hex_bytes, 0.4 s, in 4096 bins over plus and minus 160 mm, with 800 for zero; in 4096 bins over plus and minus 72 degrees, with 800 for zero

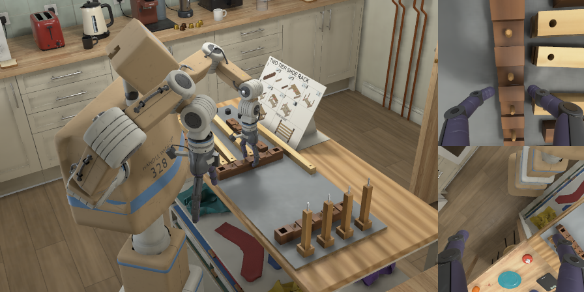R -70 752 968, 0 100 0, 29 0 96, 126, tips 0 -74 146, 0 74 147. L 69 1112 1669, -1 100 0, -47 0 88, 50, tips 0 34 146, 0 -33 146. Base. Camera 1161, -3 53 85, 100 5 0

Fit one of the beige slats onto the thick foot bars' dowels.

8057FD7FF80080080000080080080080080080062089F63C8037FCA0C996800800800800800800800800800
